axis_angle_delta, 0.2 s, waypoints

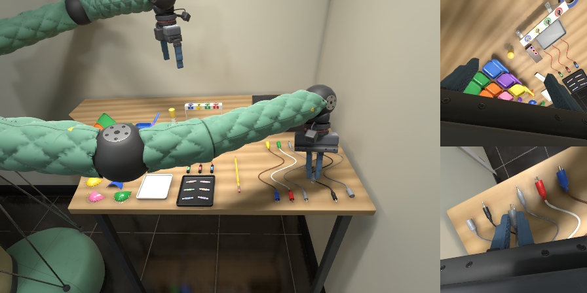R 965 -703 64, -19 -29 -94, -69 72 -8, 13. L 813 -141 286, 0 0 -100, 0 -100 0, 110. Camera 472 -1019 573, 41 69 -60, 84 -54 -5

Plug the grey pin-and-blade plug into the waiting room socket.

right position: 0.5 2.2 1.2; rotation: -0.01 -0.53 -0.85 15.1; gripper: 0.4
left position: 0.0 0.0 0.0; rotation: 0.15 0.95 -0.26 0.1
